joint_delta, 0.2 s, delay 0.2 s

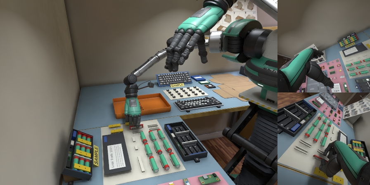R joints 85 57 -102 70 123 -55 -73, 534 -320 27, -4 -10 -99, 32 94 -11, 4, tips 17 33 107, 18 61 108, 6 44 74, -10 40 66, -21 39 59. L joints 97 13 -56 91 53 -110 60, 519 -10 408, 0 0 -100, -100 0 0, 96, tips 15 12 123, 21 -106 124, 4 -106 125, -13 -107 122, -28 -104 102. Torso joints 261. Base. Camera 833 347 531, -39 -82 -41, -90 44 -3

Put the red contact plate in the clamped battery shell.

R496499501499499505496499t500500500i500500500m500500500l501501500 B500500500
